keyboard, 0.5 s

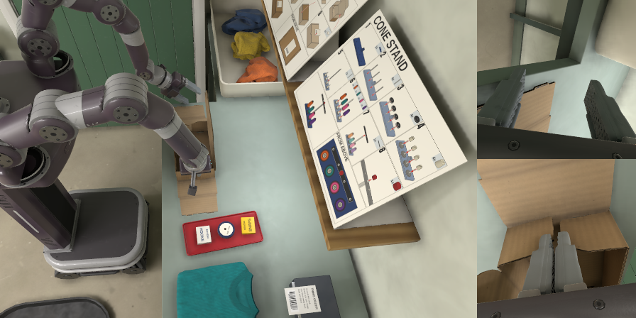R -72 1016 609, -3 95 31, -99 2 -15, 7. L -114 1035 979, 72 69 12, 68 -73 11, 66. Base. Camera 1075, 6 83 55, 100 -7 0

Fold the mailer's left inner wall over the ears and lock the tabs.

R> z4 L> d1 r3 s11 k1
